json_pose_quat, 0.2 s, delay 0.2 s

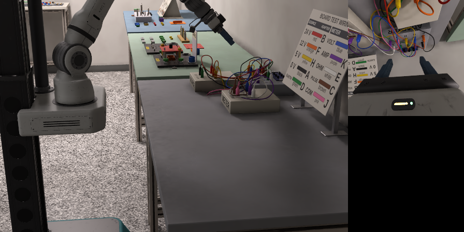R 702 255 214, 68 -11 -73, 15 99 -1, 75. Base. Camera 218 -1826 590, 11 94 -32, 99 -12 -1
{"arm": {"position": [0.702, 0.255, 0.214], "rotation": [0.368, 0.068, 0.927, -0.030], "gripper": 0.075}, "base": [0.000, 0.000, 0.000]}

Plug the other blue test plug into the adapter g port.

{"arm": {"position": [0.623, 0.219, 0.240], "rotation": [0.368, 0.072, 0.927, -0.032], "gripper": 0.110}}
